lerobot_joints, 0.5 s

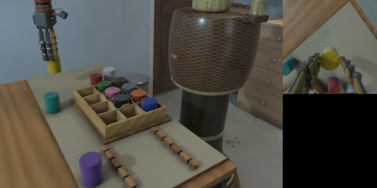R joints 17 42 32 63 0 43 13, 700 -204 940, 0 0 -100, -50 -87 0, 54. Torso joints 366. Base. Camera 757 877 1257, -36 -81 -45, -91 41 0
{"j1.pos": 17.0, "j2.pos": 41.6, "j3.pos": 31.6, "j4.pos": 62.7, "j5.pos": -0.1, "j6.pos": 43.5, "j7.pos": 13.1, "grip.pos": 41, "t1.pos": 366.3, "forward.pos": 0.0, "left.pos": 0.0, "turn_left.pos": 0.0}

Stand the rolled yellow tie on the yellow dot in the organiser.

{"j1.pos": 8.6, "j2.pos": 30.4, "j3.pos": 37.7, "j4.pos": 75.2, "j5.pos": 0.2, "j6.pos": 36.5, "j7.pos": 21.2, "grip.pos": 38, "t1.pos": 366.3, "forward.pos": 0.0, "left.pos": 0.0, "turn_left.pos": 0.0}
